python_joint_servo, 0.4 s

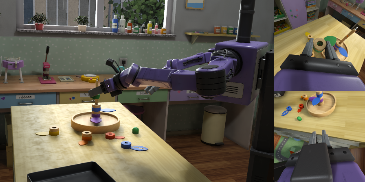R joints 79 49 85 116 -93 -31 6, 489 11 141, 29 76 -58, 93 -36 0, 20. L joints 97 104 74 125 -128 -34 -124, 533 434 206, 88 -1 -47, -1 -100 0, 41. Torso joints 789. Camera -253 1569 543, 45 -86 -23, -88 -47 6
right.servo_j([1.387, 0.849, 1.486, 2.022, -1.621, -0.542, 0.110])
right.gripper.move(0.020)
left.servo_j([1.698, 1.812, 1.291, 2.187, -2.238, -0.597, -2.168])
left.gripper.move(0.041)
torso.move(0.789)

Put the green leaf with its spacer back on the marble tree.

right.servo_j([1.387, 0.849, 1.486, 2.022, -1.619, -0.541, 0.108])
left.servo_j([1.780, 1.588, 1.381, 2.118, -2.087, -0.822, -2.059])
left.gripper.move(0.036)
